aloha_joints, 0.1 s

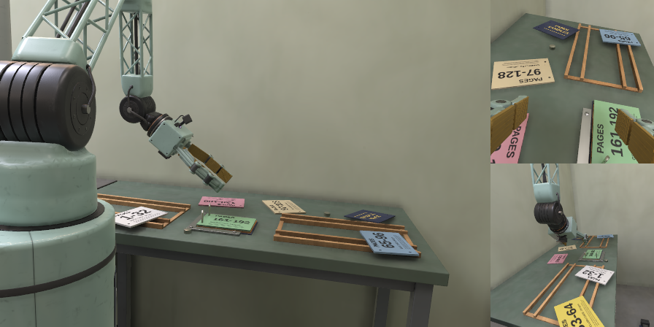R joints -56 43 131 101 -54 -8, 551 298 107, 60 -52 -60, -65 -76 1, 127. Torso joints 164. Base. Camera -47 -733 369, 54 82 -17, 84 -54 5
[-0.981, 0.754, 2.285, 1.771, -0.939, -0.142, 0.72, 0.164, 0.000, 0.000, 0.000]

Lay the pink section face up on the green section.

[-0.998, 0.770, 2.195, 1.788, -0.946, -0.219, 0.72, 0.164, 0.000, 0.000, 0.000]
